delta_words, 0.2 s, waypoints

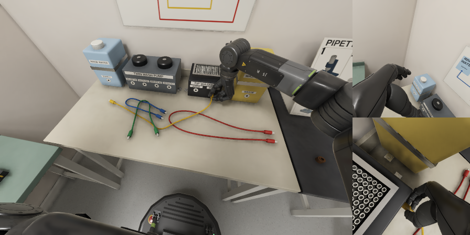R 161 434 448, -56 82 14, 82 57 -9, 8, tips 16 35 124, 24 61 125, 6 56 125, -10 42 56, -22 42 51. L -251 18 328, 24 64 73, 93 7 -36, 96, tips 15 12 123, 21 -106 124, 4 -106 125, -13 -107 122, -28 -104 102. Base. Head 12 46. Camera 484, -2 80 60, 100 2 0

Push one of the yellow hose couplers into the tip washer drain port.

R right 2 up 1 away 6 tipaway 1 close 8t503527488i498487495m499488493r500500500l500500500 L near 1 B500500500
